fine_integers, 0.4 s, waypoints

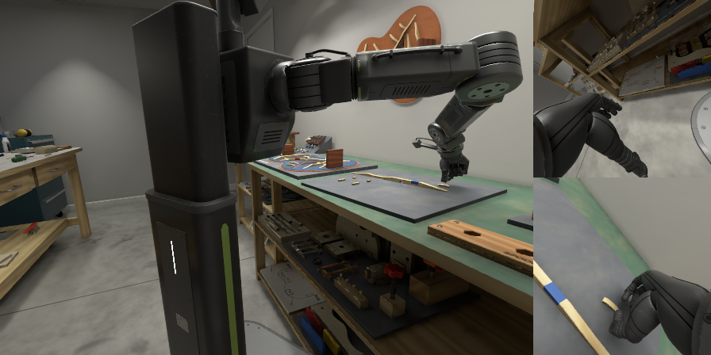R 559 -419 809, 0 0 -100, 98 -20 0, 8, tips 15 24 90, 15 55 91, 5 36 62, -8 34 56, -18 33 50. L 128 288 436, 6 5 -100, -98 -21 -7, 81, tips 13 10 103, 18 -89 104, 3 -90 105, -11 -90 102, -24 -88 86. Base. Camera -441 -506 1035, 75 63 -22, 63 -77 -5
55941,-41908,80908,-24315,-19856,48,844,1458,2433,9036,1474,5471,9124,545,3603,6169,-822,3371,5567,-1799,3286,4986,12804,28843,43582,-23834,19322,-244,8060,1266,1037,10329,1772,-8907,10424,336,-8957,10524,-1054,-9011,10210,-2367,-8789,8573,0,0,0

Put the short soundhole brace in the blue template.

56024,-41970,78779,-24369,-19903,44,862,1455,2507,9036,1473,5402,9126,545,3702,6272,-871,3372,5547,-1750,3287,5023,12805,28864,43568,-23848,19333,-248,8060,1265,1037,10329,1774,-8906,10424,336,-8956,10524,-1055,-9011,10210,-2367,-8788,8573,0,23,1
